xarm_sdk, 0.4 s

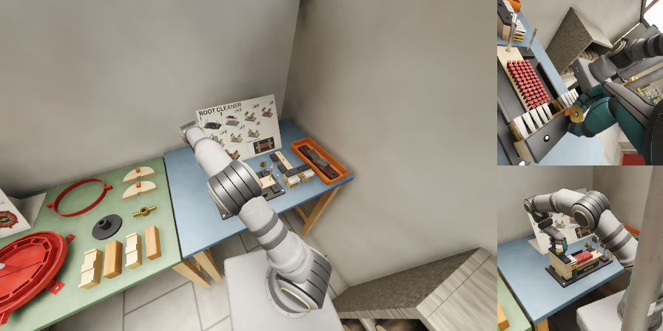R 416 153 139, 1 0 -100, -86 -50 -1, 27, tips 8 18 104, 20 58 106, 5 57 105. Base. Camera 17 141 658, 66 -16 -74, -23 -97 0
arm.set_servo_cartesian([416.0, 152.7, 139.3, -179.7, 0.0, -59.8])
arm.set_gripper_position(284)
arm.move_thumb(7.9, 17.9, 104.5)
arm.move_index(20.4, 57.6, 105.9)
arm.move_middle(4.5, 57.4, 105.4)
base.move(0.0, 0.0, 0.0)

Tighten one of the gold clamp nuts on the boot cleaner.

arm.set_servo_cartesian([415.6, 152.7, 138.8, -179.7, 0.0, -60.0])
arm.set_gripper_position(422)
arm.move_thumb(12.3, 12.6, 104.2)
arm.move_index(20.1, 64.7, 105.7)
arm.move_middle(5.5, 64.7, 105.1)
base.move(-0.1, 0.1, 0.0)
